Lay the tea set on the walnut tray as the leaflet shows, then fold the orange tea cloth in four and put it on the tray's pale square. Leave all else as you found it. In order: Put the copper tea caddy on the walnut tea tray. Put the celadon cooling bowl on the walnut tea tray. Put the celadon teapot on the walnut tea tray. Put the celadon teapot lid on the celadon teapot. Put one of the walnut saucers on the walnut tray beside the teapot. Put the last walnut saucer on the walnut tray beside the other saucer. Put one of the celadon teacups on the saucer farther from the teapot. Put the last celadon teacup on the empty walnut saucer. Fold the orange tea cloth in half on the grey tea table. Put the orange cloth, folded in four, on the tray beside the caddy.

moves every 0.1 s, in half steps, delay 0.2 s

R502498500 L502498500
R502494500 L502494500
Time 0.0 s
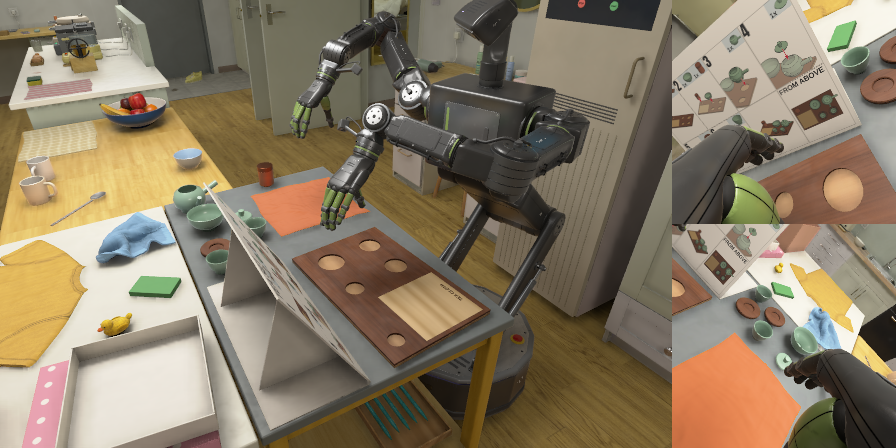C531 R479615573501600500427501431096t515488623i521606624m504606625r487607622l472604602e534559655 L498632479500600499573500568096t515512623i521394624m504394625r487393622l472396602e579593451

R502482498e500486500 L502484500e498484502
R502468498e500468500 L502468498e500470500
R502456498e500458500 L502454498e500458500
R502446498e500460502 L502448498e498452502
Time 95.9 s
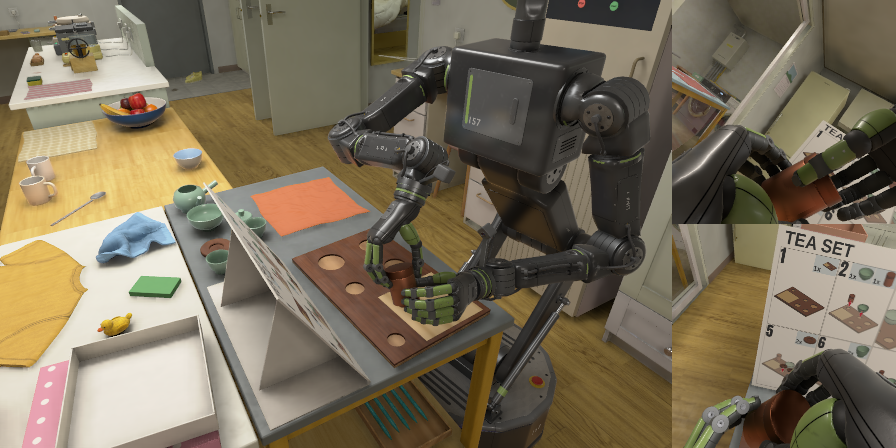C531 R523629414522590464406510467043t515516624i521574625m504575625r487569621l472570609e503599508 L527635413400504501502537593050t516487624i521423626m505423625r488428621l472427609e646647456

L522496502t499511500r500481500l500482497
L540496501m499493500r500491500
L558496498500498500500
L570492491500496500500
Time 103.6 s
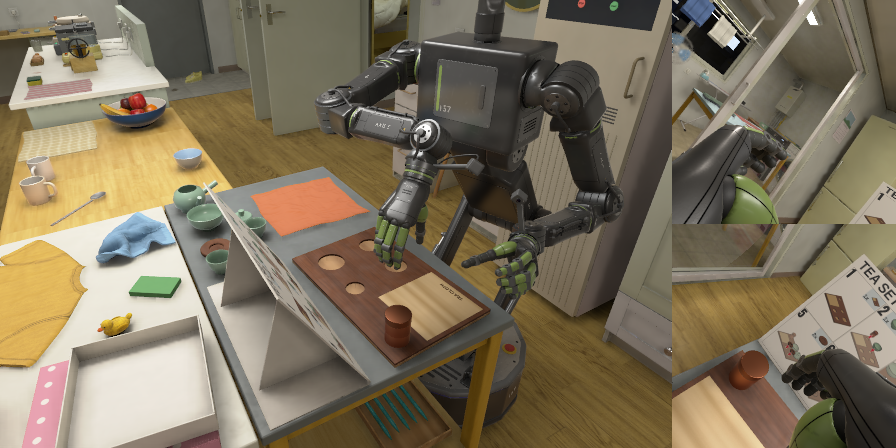C531 R529631439501600500441501419085t515497625i521596625m504596625r487596622l473595607e494584517 L562627419409504459463537585080t515501625i521406626m504406625r488405622l472404607e657641499

B488457525
B491468519
B495480512
hold
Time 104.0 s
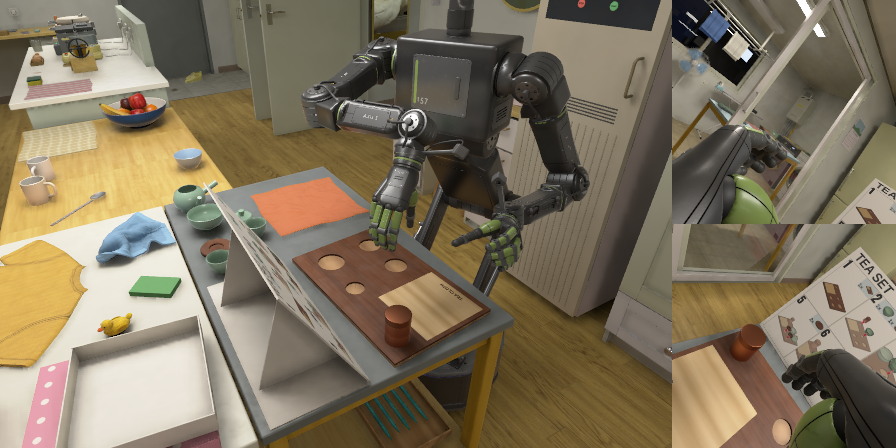C531 R527631454501600500448501415085t515497625i521596625m504596625r487596622l473595607e485584528 L562626436413504451456537581080t515501625i521406626m504406625r488405622l472404607e649641526

hold
hold
hold
hold
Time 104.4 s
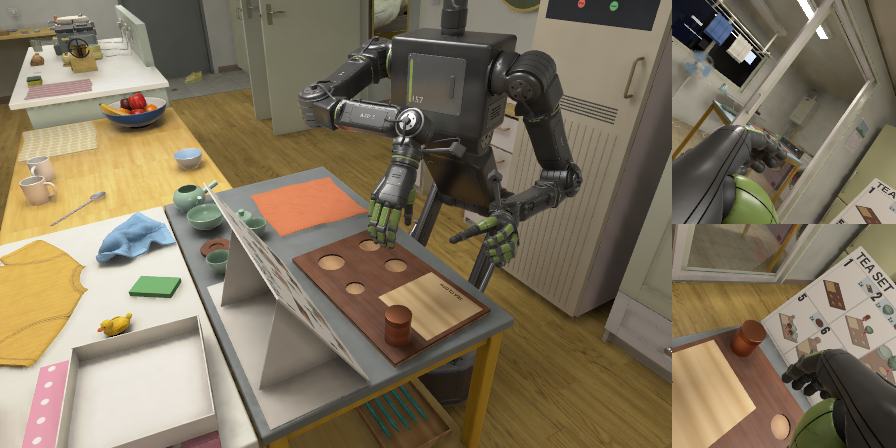C531 R527631455501600501449501414085t515497625i521596625m504596625r487596622l473595607e483584530 L562627437414504450454537581080t515501625i521406626m504406625r488405622l472404607e647641531

hold
hold
hold
hold
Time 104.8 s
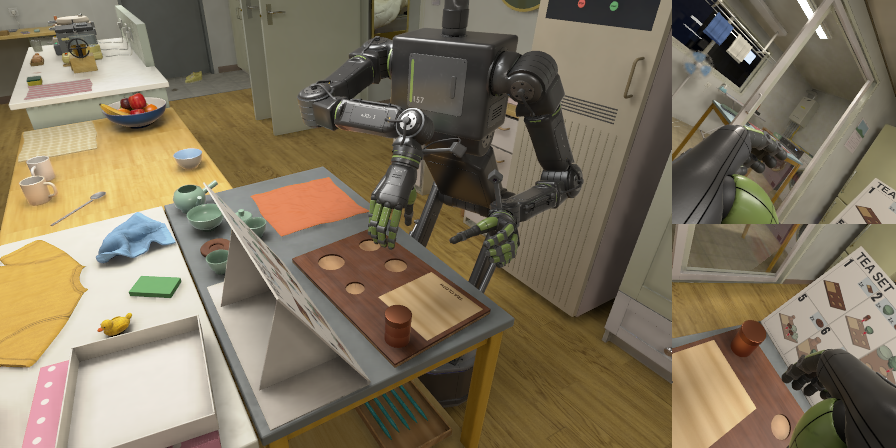C531 R527631455501600500449501414085t515497625i521596625m504596625r487596622l473595607e483584530 L561627438414504450454537581080t515501625i521406626m504406625r488405622l472404607e647641531

hold
R486486510t500493499i500508500m500508500r500508500l499507497
R470476519t500484494i500520493m500520494r500518495l499515491
R444480533t500481492i500519492l499519488
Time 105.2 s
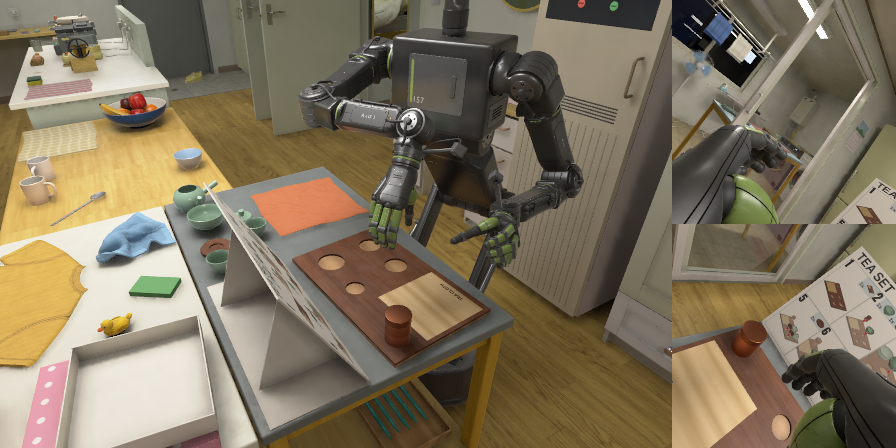C531 R527631455501600501449501414085t515496625i521596625m504596625r487597622l473595607e483584530 L562627437414504450454537581080t515501625i521406626m504406625r488405622l472404607e647641531

R423492546m500513494r500513494
R410502554e428500565
R408506555500502500500r500504498e431498572
R405510557e436504578
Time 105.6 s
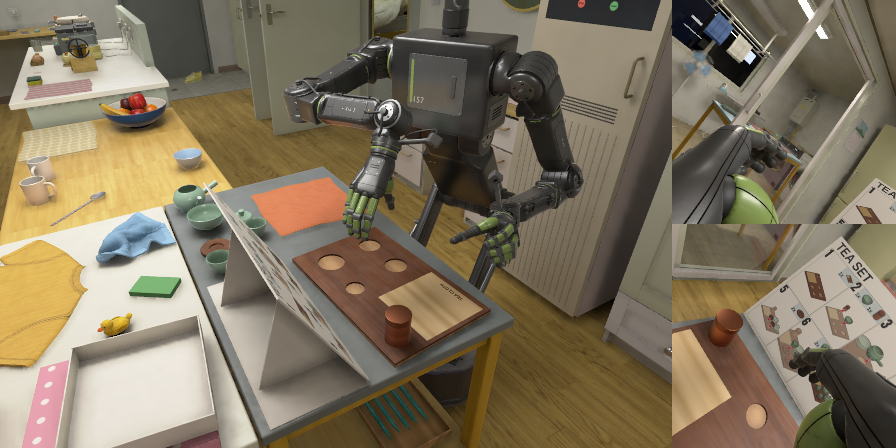C531 R513628463501600500449501414096t515477617i521616618m504617619r487616616l472614596e473583537 L562627438414504450454537581080t515501625i521406626m504406625r488405622l472404607e647641531

R406510555e441504583
R406512555e447502586
R406512555e455500586
R405512557e461498589
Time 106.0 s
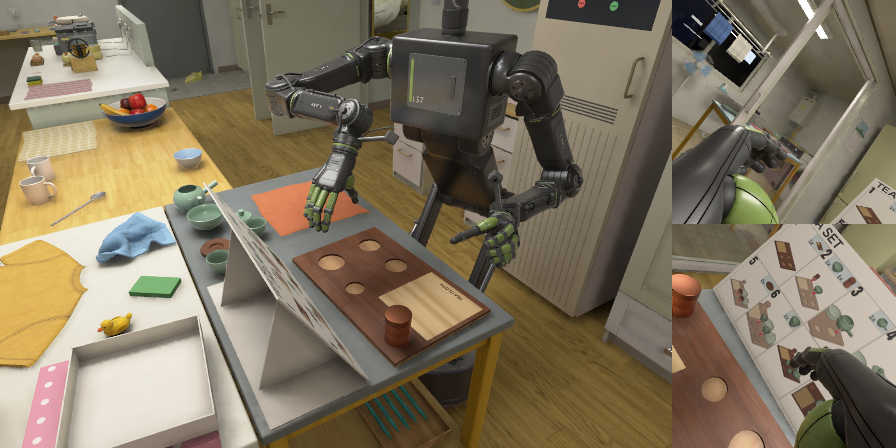C531 R490631476501600500448501414096t515476617i521617617m504618618r487618615l472615594e456583559 L562627438414504450454537581080t515501625i521406626m504406625r488405622l472404607e647641531

R403510557500502502500e467496590
R405510557e475498587
R406510555e482498584
R406512555e486494583
